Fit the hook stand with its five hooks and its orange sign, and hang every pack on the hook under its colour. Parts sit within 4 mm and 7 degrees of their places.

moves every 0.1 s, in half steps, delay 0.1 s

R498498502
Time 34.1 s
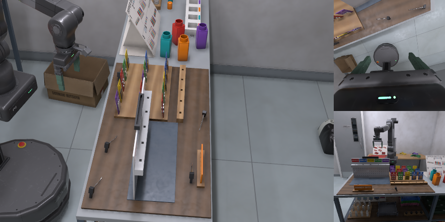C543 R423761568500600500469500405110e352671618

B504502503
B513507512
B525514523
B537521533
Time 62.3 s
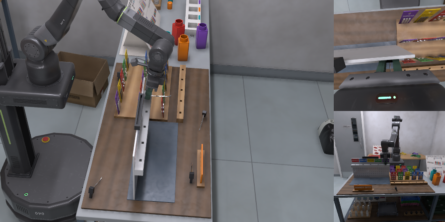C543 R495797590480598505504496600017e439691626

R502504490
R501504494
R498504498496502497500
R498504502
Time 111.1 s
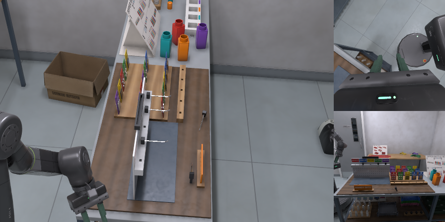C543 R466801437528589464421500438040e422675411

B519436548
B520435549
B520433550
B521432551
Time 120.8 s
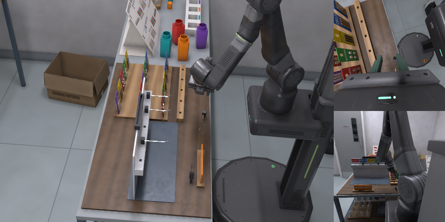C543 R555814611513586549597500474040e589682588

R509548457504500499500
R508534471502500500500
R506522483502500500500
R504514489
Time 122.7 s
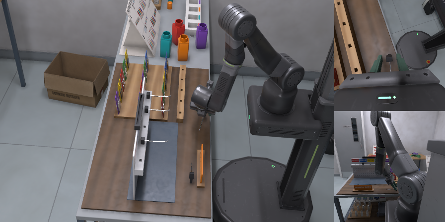C543 R559837611516585550596500470040e571698577

hold
R502500500500500500469
hold
hold
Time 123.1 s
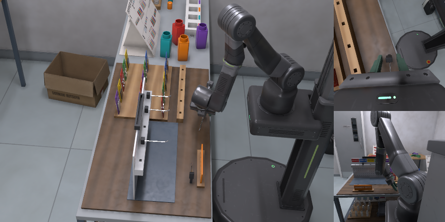C543 R559837611516585550596500470040e571698577

hold
hold
hold
hold
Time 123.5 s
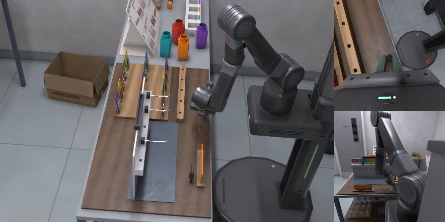C543 R559837611516585550596500470017e571698577

hold
R500474500
R497448495500496500500
R481434472496484499500
R466432448495472497500
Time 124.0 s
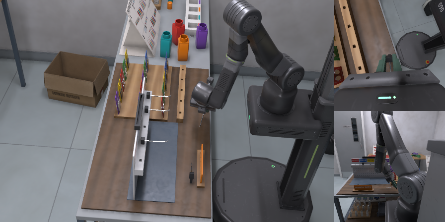C543 R557828608513586550597499476017e579691579

R455436432493464494500
R448440422493458493500
R447442420491456494500
R447444420491458494500
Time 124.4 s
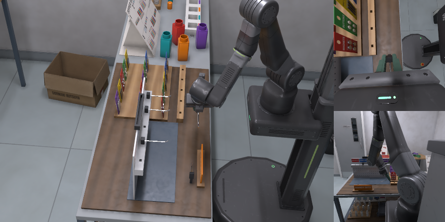C543 R546814592502588548600494506017e590684579

R447444420491458494500
R445442420491456494500
R447442420491458494500
R449442418491458494500
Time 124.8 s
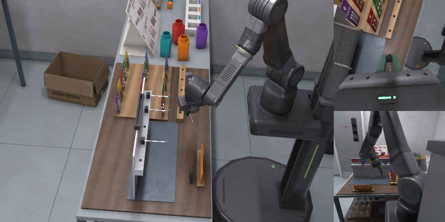C543 R534802574492591541592491538017e596682578

R449444418491458494500
R449444420491458494500
R447444420491458494500
R447444418491460496500
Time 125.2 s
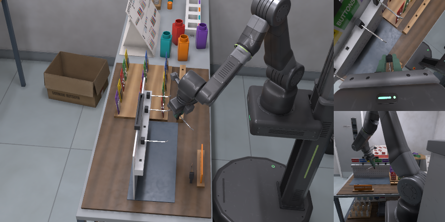C543 R522789556485594531575490565017e596682576

R450446416493464496500
R450452414493466496500
R447476410493466494500
R445500407493464494500
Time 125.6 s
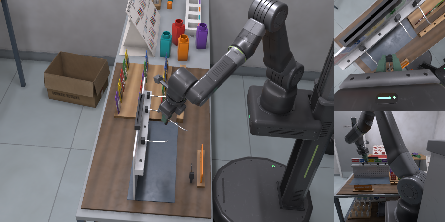C543 R511780536482596522554492583017e592687570

R443518407491458496500
R445524409489454496500
R450528414489454494500
R457528422489458494500
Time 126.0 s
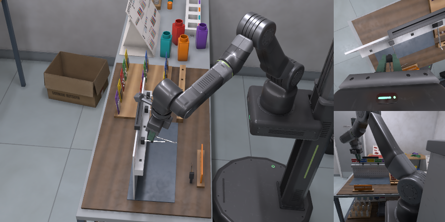C543 R498785516481598509524496597017e582699559

R467522442493468496500
R478512465494480499500
R490506480496488499500
R494502491498492500500
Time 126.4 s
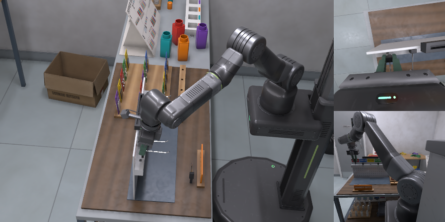C543 R493789506483598502506499600017e577707555

R499502496
hold
hold
hold
hold
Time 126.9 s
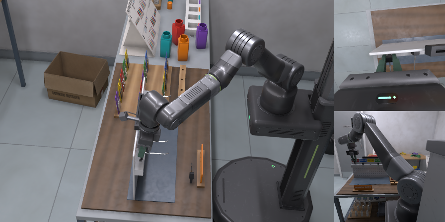C543 R492790505483598501505500600017e577707554

hold
hold
R503496505
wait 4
R500502502
R497506504498500500500
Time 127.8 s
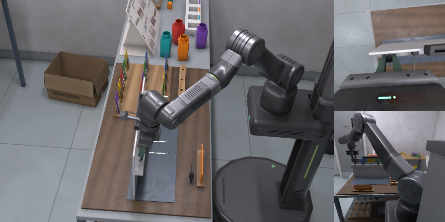C543 R492790506483598501505500600017e577707555

R497508504
R499508504500500498500
R502508502
R502508502
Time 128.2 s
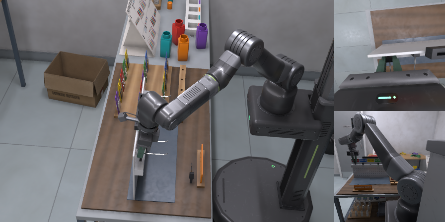C543 R492792506484599501505500600017e576709554

R502508502
R502512502
R504512503500500500500
R504510503
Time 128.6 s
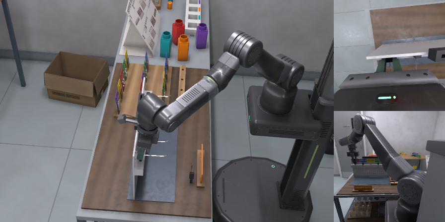C543 R491794506484599501505500600017e575709554

R503508505
R501510504
R501510504
R504508503
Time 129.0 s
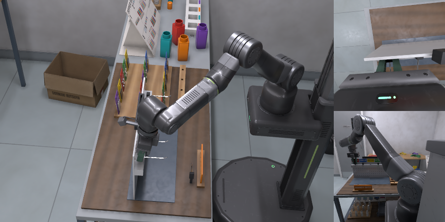C543 R491797506484599500505500600017e575710554

R504504503
hold
hold
R502498502500500500500
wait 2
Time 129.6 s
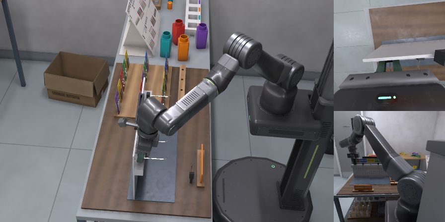C543 R491797506483599501505500600017e575710553

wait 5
R502498502500500500513
hold
R504500503
R504502503
hold
R502498502
hold
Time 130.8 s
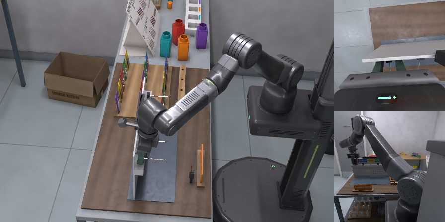C543 R491798506483599501505500600030e575710553

hold
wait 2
R504498503500500500504
R508482502
R516462501
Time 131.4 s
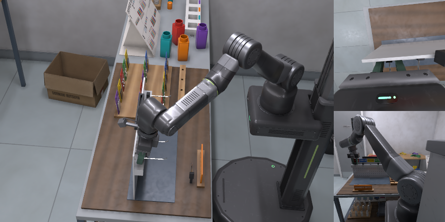C543 R492798506484599501505500600030e575709554

R536448503497490495500
R560446508496474491495
R580454516491456486500
R598472522488442479500
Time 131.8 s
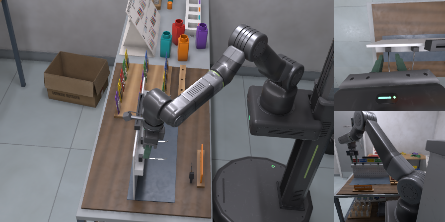C543 R501787507488599496491503600034e583699560

R598496528482434480500
R593520533477432483500
R584540539472434486500
R575556544469440492500
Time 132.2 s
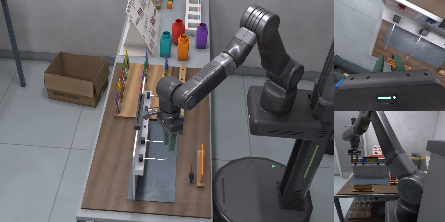C543 R521788513507598480447520582029e589689569

R564568546468444498500
R556574544465448503500
R545580542461450511500
R535582540459450520500
